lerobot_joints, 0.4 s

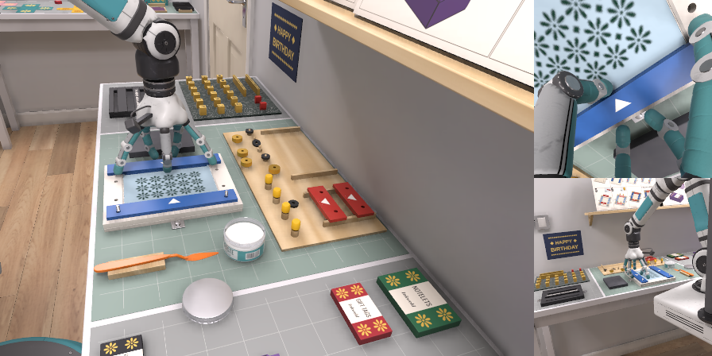R joints -4 10 120 0 51 -68, 492 33 28, -1 0 -100, 30 95 0, 50, tips 0 -32 147, 95 -31 142, 20 27 147, -20 27 146, -96 -31 142. Torso joints 505. Base. Camera 230 -668 462, 51 66 -55, 81 -58 6
{"j1.pos": -4.3, "j2.pos": 9.8, "j3.pos": 119.8, "j4.pos": 0.0, "j5.pos": 51.0, "j6.pos": -68.3, "grip.pos": 32, "thumb_x.pos": 0.0, "thumb_y.pos": -31.8, "thumb_z.pos": 146.9, "index_x.pos": 95.5, "index_y.pos": -30.9, "index_z.pos": 141.7, "middle_x.pos": 19.9, "middle_y.pos": 27.5, "middle_z.pos": 146.8, "ring_x.pos": -19.8, "ring_y.pos": 27.3, "ring_z.pos": 146.4, "little_x.pos": -95.7, "little_y.pos": -30.9, "little_z.pos": 141.9, "t1.pos": 504.9, "forward.pos": 0.0, "left.pos": 0.0, "turn_left.pos": 0.0}

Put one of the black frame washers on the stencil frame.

{"j1.pos": -3.5, "j2.pos": 9.9, "j3.pos": 116.5, "j4.pos": 0.0, "j5.pos": 54.2, "j6.pos": -69.1, "grip.pos": 23, "thumb_x.pos": 0.0, "thumb_y.pos": -23.5, "thumb_z.pos": 146.9, "index_x.pos": 112.5, "index_y.pos": -36.9, "index_z.pos": 128.7, "middle_x.pos": 16.7, "middle_y.pos": 22.2, "middle_z.pos": 147.0, "ring_x.pos": -15.9, "ring_y.pos": 22.1, "ring_z.pos": 147.0, "little_x.pos": -112.7, "little_y.pos": -36.9, "little_z.pos": 128.9, "t1.pos": 504.9, "forward.pos": 0.0, "left.pos": 0.0, "turn_left.pos": 0.0}
